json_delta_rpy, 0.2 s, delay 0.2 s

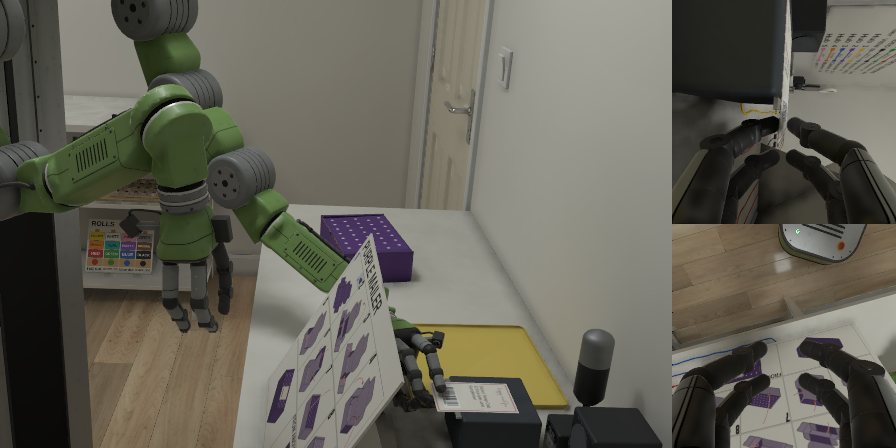R 455 -185 217, 10 11 -99, -26 96 8, 30, tips 19 -23 146, 18 23 146, -18 22 147, -18 -22 147. L 705 4 77, 72 -69 -10, 8 -7 99, 5, tips 18 10 147, 18 -11 147, -18 -11 147, -18 10 147. Base. Camera 1000 -950 689, -40 85 -34, 89 45 5

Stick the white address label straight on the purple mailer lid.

{"left": {"position": {"x": 0.1, "y": -0.1, "z": 2.9}, "grip": 0.00, "thumb": {"thumb_x": 0.0, "thumb_y": -5.7, "thumb_z": -3.3}, "index": {"index_x": 0.0, "index_y": 8.5, "index_z": -4.3}, "middle": {"middle_x": 0.0, "middle_y": 8.6, "middle_z": -4.4}, "ring": {"ring_x": 0.0, "ring_y": -7.6, "ring_z": -4.9}}}
